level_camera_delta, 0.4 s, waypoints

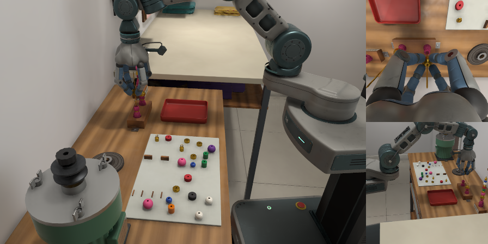R -155 417 871, 0 100 0, -76 0 -64, 20, tips 0 -18 157, 20 0 157, 0 20 157, -19 0 158. Base. Camera 555, 1 53 85, 100 -1 0

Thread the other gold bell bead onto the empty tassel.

R501516500500500500485t500500500i497500499m500496499r504500499 B500500499
